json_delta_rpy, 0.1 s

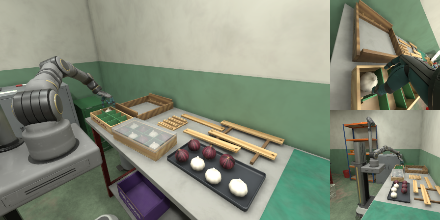R 427 400 836, -2 3 -100, 71 -71 -4, 39, tips 13 4 105, 13 75 106, 5 36 57. Base. Camera 43 -596 1204, 62 69 -38, 73 -68 -4

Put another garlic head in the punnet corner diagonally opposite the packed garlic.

{"arm": {"position": {"x": 2.6, "y": -22.3, "z": 2.9}, "rotation": {"roll": -0.2, "pitch": 0.1, "yaw": -2.6}, "grip": 0.50, "middle": {"middle_x": 0.0, "middle_y": 0.3, "middle_z": 1.3}}}
